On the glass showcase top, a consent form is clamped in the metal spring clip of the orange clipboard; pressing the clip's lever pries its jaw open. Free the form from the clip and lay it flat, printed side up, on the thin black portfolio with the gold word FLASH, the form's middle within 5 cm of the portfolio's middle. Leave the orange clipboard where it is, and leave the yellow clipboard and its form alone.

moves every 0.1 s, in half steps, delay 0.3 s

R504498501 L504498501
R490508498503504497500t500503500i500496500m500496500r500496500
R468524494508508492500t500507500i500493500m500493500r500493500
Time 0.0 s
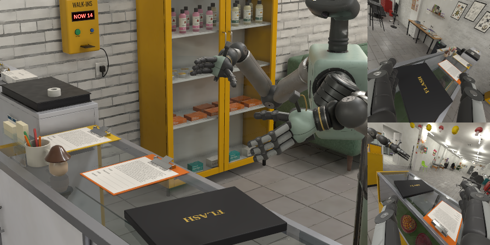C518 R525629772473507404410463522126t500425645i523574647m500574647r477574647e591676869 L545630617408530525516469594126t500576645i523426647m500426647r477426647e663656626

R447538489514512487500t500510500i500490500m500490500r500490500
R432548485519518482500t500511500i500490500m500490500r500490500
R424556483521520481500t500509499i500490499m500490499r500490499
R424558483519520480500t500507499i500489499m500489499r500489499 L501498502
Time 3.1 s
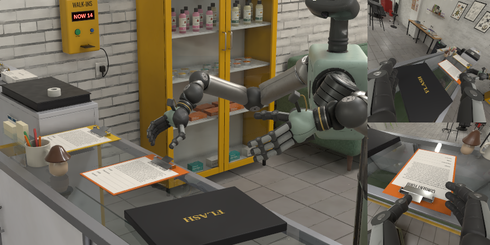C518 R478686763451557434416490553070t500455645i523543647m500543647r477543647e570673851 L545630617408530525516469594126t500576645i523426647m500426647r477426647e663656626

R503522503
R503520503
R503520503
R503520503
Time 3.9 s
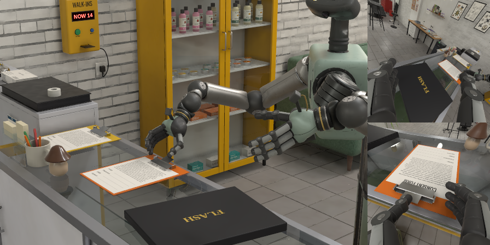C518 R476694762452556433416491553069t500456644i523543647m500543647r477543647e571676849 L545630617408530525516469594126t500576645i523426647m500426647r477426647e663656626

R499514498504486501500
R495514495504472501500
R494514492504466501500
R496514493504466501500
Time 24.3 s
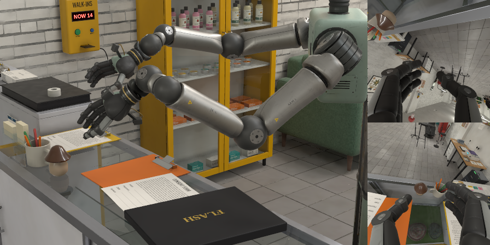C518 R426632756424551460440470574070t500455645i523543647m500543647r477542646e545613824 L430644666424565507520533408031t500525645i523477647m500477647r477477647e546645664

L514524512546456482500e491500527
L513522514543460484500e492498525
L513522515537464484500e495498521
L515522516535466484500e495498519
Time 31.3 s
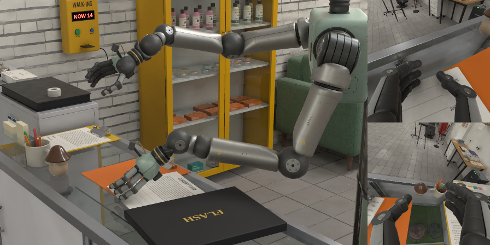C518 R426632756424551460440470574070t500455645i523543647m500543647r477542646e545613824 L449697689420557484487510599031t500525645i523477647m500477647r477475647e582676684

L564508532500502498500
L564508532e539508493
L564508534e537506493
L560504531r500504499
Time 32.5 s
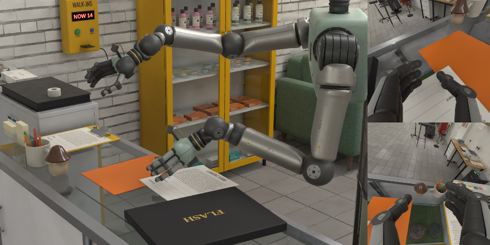C518 R425632756424551460440470574070t500455645i523543647m500543647r477542646e545613824 L476689705417555489498518598031t500525645i523477647m500477647r477478646e600680679

L526484527475524508500
L526484527475524508500
L528484528477522511500
L530484528477522511500
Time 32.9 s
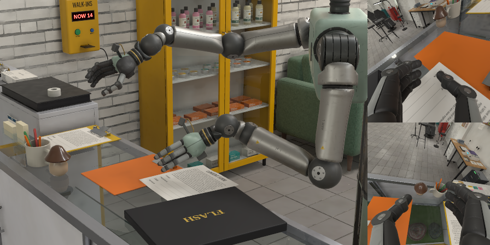C518 R426632756424551460440470574070t500455645i523543647m500543647r477542646e545613824 L483685711413548495514536592031t500525645i523477647m500477647r477477647e603680672

L531484526475522510500
L531484524474522512500
L534490523476522513500
L538490522476522513500
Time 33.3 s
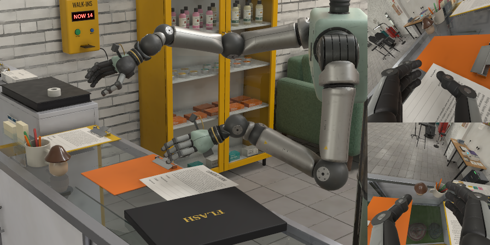C518 R426632756424551460440470574070t500455645i523543647m500543647r477542646e545613823 L488681717409541502526554580031t500525645i523477647m500477647r477477647e606678666

L540492520476520513500
L545494519474520514500
L549498518474520514500e517484463
L553502517476520515500e520482462
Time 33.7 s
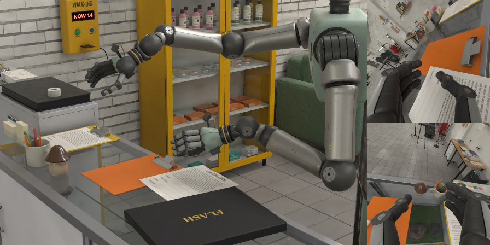C518 R426632756424551460440470574070t500455645i523543647m500543647r477542646e545613824 L496679722406534510532570564031t500525645i523477647m500477647r477477647e610676659

L560506515476518515500e528480464
L567510512475518517500
L571516511475518519500
L576520510475518519500
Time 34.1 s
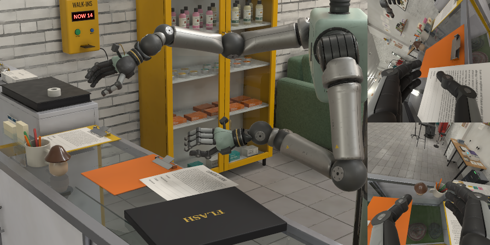C518 R426632756424551460440470574070t500455645i523543647m500543647r477542646e545613823 L506679726405526518532584544031t500525645i523477647m500477647r477477647e615673651

L576524510477516519500
L570528507477516519500
L563538505477516517500
L553548501479514518500
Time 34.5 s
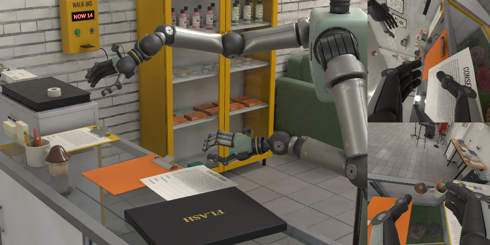C518 R426632756424551460440470574070t500455645i523543647m500543647r477542646e545613823 L522683728405518527524594523031t500525645i523477647m500477647r477477647e624667643

L536556497484510517500
L524560494486508513500
L516550494489506510500
L512536495492504506500e490504500
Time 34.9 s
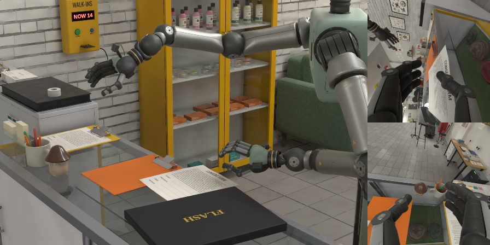C518 R426632756424551460440470574070t500455645i523543647m500543647r477542646e545613823 L534692729407510535512599505031t500525645i523477647m500477647r477477647e629662638

L506518499495502503500e490502500
Le496500499
hold
L502498500
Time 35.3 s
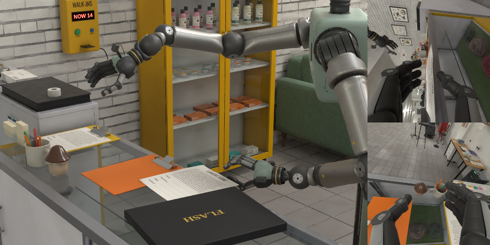C518 R426632756424551460440470574070t500455645i523543647m500543647r477542646e545613823 L537702727408506538506600498031t500525645i523477647m500477647r477477647e629663638

hold
hold
L500500500
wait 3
L483500502t500496500i500504500m500504500r500504500
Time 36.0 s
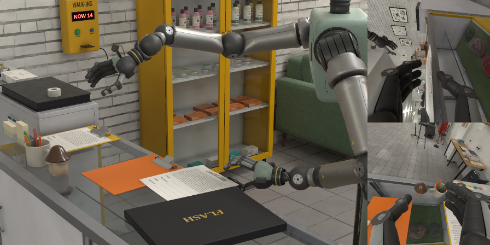C518 R426632756424551460440470574070t500455645i523543647m500543647r477542646e545613823 L537702727408506538506600498031t500525645i523477647m500477647r477477647e628663638

L463502501t500495500i500505500m500505500r500506500
L454502501t500495500i500505500m500505500
L459504500t500495500i500505500m500505500r500506500
L465502500t500495500i500505500m500505500r500506500
L475500500t500495500i500505500m500505500r500506500
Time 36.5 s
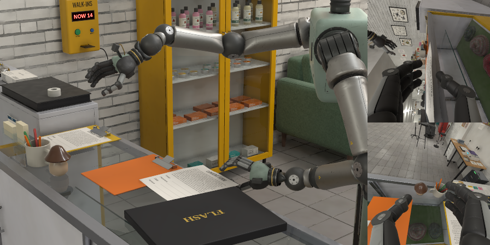C518 R426632756424551460440470574070t500455645i523543647m500543647r477542646e545613823 L533702727408506538506600498026t500523645i523479647m500479647r477479647e626664639

L489500501t500495500i500505500m500505500r500506500
Lt500495500i500505500m500505500r500506500
Lt500495500i500506500m500506500r500506500
Lt500495500i500506500m500506500r500506500
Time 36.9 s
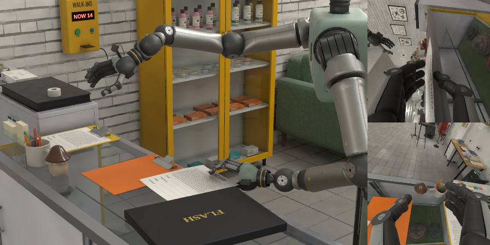C518 R426632756424551460440470574070t500455645i523543647m500543647r477542646e545613823 L525703727408506538506600498016t500518645i523485647m500485647r477486647e622665640

Lt500495500i500506500m500506500r500505500
Lt500495500i500505500m500505500
Lt500495500
L502494500t500498499i500502499m500501499r500503499
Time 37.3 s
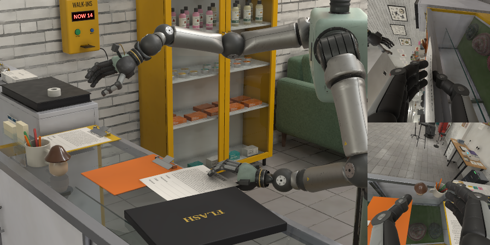C518 R426632756424551460440470574070t500455645i523543647m500543647r477542646e545613823 L524703727408506538506600497004t500513645i523491647m500491647r477493647e622665640

L499480498500506500500t500494497i500503498m500503498r500505498
L493464494500510500500t500491495i500505497m500505497r500507497
L486448490500514498500t500490495
L483436485499518498500t500490495i500506497m500506498r500507497
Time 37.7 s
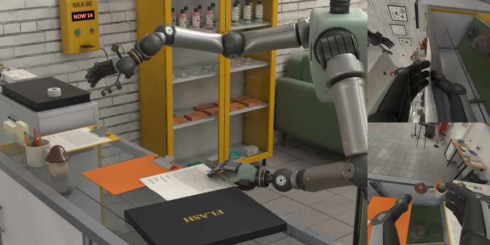C518 R426632756424551460440470574070t500455645i523543647m500543647r477542646e545613823 L524703727408506538506600498000t500510646i523494647m500494647r477495648e622665640

L482430481498520500500i500506498
L479426476500522500500m500505498
L478428474500524500500
L475426469500524500500
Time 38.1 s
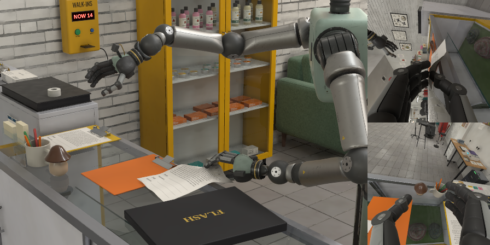C518 R426632756424551460440470574070t500455645i523543647m500543647r477542646e545613823 L521693725412508547507600497000t500509645i523495646m500495646r477496647e616657630

L472426464500524500500
L470422462498526500500
L469424459498526500500
L467422457500526500500
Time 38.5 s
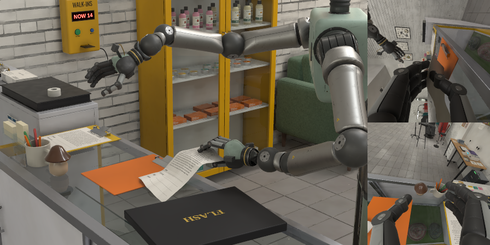C518 R426632756424551460440470574070t500455645i523543647m500543647r477542646e545613823 L516677719421508561506600495000t500509644i523494647m500495646r477496647e606638615

L468420455500528500500
L469424457500526500500
L474434465500522500500
L482452473500516500500
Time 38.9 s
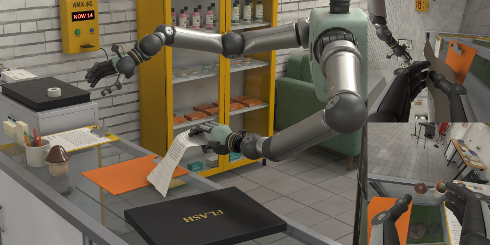C518 R426632756424551460440470574070t500455645i523543647m500543647r477542646e545613824 L509661710435509575506600493000t500509644i523494647m500495646r477496647e597611607

L493474488500508500500
L500490498
hold
hold
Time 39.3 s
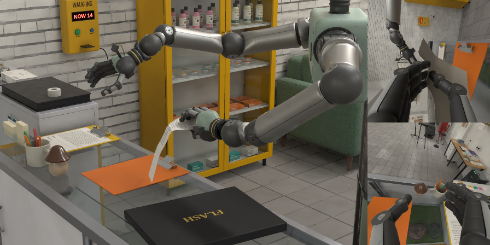C518 R426632756424551460440470574070t500455645i523543647m500543647r477542646e545613824 L503647702448509585505600492000t500509644i523494647m500495646r477496647e594595606

hold
hold
hold
L505498503
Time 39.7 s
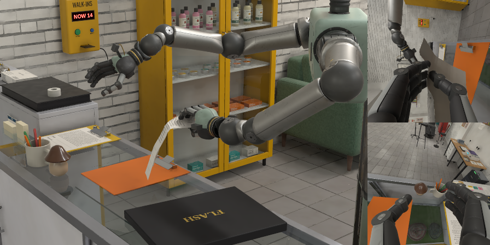C518 R426632756424551460440470574070t500455645i523543647m500543647r477542646e545613824 L503646701449510586505600492000t500509644i523494647m500495646r477496647e594594606

hold
hold
hold
L502498476500496500500
L501498447498492500500
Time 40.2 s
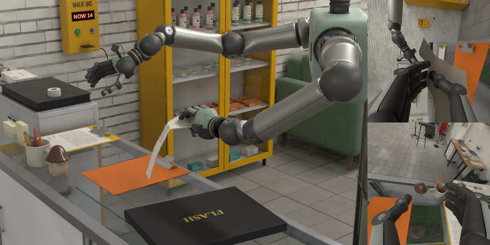C518 R426632756424551460440470574070t500455645i523543647m500543647r477542646e545613824 L503646701449509586505600492000t500509644i523494647m500495646r477496647e594594606

L500496424498490500500
L500496409498488500500i500507496
L501496405498486500500
L499496405498486500500
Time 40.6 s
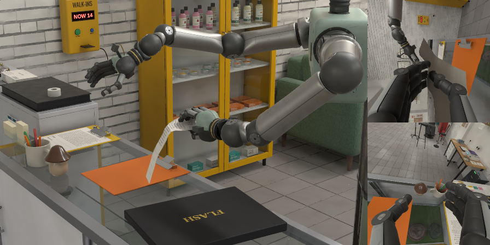C518 R426632756424551460440470574070t500455645i523543647m500543647r477542646e545613824 L502646693446510584506599491000t500509644i523494647m500495646r477496647e594588606

L499496405498486500500
L497496404498486500500
L497496404500486500500
L499496403500486500500
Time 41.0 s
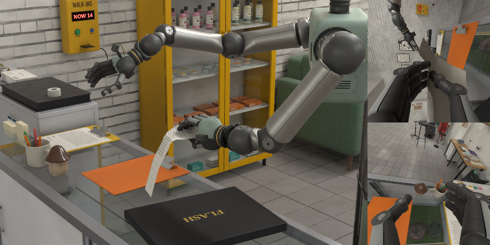C518 R426632756424551460440470574070t500455645i523543647m500543647r477542646e545613824 L501646671438512577508599491000t500509644i523495646m500495646r477496647e594577608

L502500408498486500500
L507506413497486497500i500506498m500504499
L519526447493490494500
L534546480490496491500
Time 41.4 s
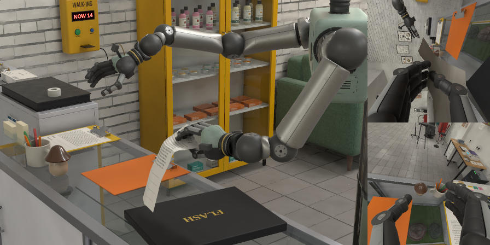C518 R426632756424551460440470574070t500455645i523543647m500543647r477542646e545613824 L500646649430514570510599491000t500509644i523495646m500495646r477496647e596575608

L541556500490498489500
L543558511490498489500
L542556514490500489500
L542554512489500487500
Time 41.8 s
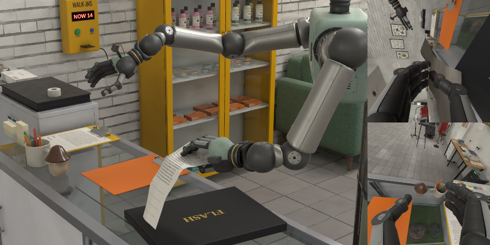C518 R426632756424551460440470574070t500455645i523543647m500543647r477542646e545613824 L505654639427521565516598486000t500509644i523495647m500495647r477496647e597574608

L543550511489500487500
L540548512488500489500
L538544512490502489500
L538542512490500489500
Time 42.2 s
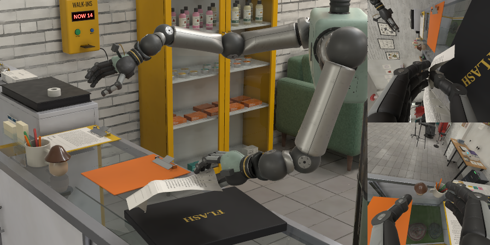C518 R426632756424551460440470574070t500455645i523543647m500543647r477542646e545613824 L514667641429533563525595479000t500509644i523495647m500495647r477496647e596574608

L536538511490500489500
L536536511490500489500e489498503
L537534509490500489500e487500503
L536536511490500489500
